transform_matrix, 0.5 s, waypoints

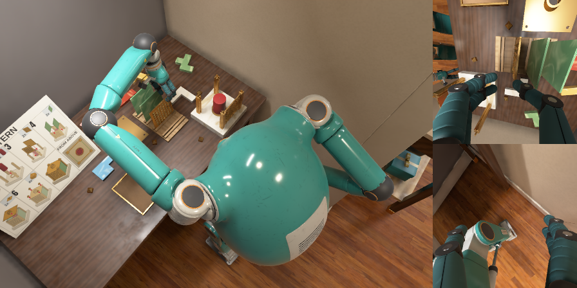R 36 -259 577, 40 -1 -91, -54 -81 -23, 126, tips 0 -75 146, 12 74 147, -12 74 147. L 482 8 981, -19 -4 -98, 97 17 -19, 25, tips 0 22 145, 12 -21 146, -12 -21 146. Base. Camera -144 363 2012, 30 -31 -90, -68 -73 3
right matrix: 0.739 -0.540 0.404 0.036 -0.585 -0.811 -0.013 -0.259 0.334 -0.227 -0.915 0.577; gripper: 0.126; thumb: 0.000 -0.075 0.146; index: 0.012 0.074 0.147; middle: -0.012 0.074 0.147
left matrix: -0.171 0.967 -0.187 0.482 0.985 0.167 -0.042 0.008 -0.010 -0.191 -0.982 0.981; gripper: 0.025; thumb: 0.000 0.022 0.145; index: 0.012 -0.021 0.146; middle: -0.012 -0.021 0.146
base: 0.000 0.000 0.000

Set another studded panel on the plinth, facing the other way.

right matrix: 0.739 -0.540 0.403 0.036 -0.585 -0.811 -0.013 -0.259 0.334 -0.226 -0.915 0.577
left matrix: -0.167 0.967 -0.190 0.504 0.986 0.163 -0.040 0.030 -0.008 -0.194 -0.981 0.970; gripper: 0.026
